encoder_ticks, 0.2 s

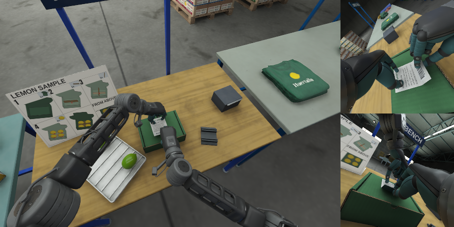R joints -2 15 -35 114 130 55 -113, 531 -108 97, 63 -3 -78, 76 -19 62, 0, tips 15 37 124, 17 51 125, 6 45 63, -10 43 55. L joints 65 2 -73 51 86 -56 -45, 605 -111 88, 2 0 -100, -13 99 0, 16, tips 16 -25 124, 15 -69 125, 6 -44 74, -10 -40 66. Torso joints 376. Camera 226 -26 728, 51 -20 -83, -37 -93 0
2021,2217,1644,3348,3523,2668,766,0,15,37,124,17,51,125,6,45,63,-10,43,55,2793,2068,1213,2623,3025,1407,1536,16,16,-25,124,15,-69,125,6,-44,74,-10,-40,66,376

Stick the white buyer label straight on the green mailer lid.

2005,2222,1640,3370,3516,2677,764,6,15,29,124,15,61,125,6,44,68,-10,41,60,2789,2068,1211,2624,3023,1410,1536,21,15,-22,124,14,-72,125,6,-43,74,-10,-40,67,376
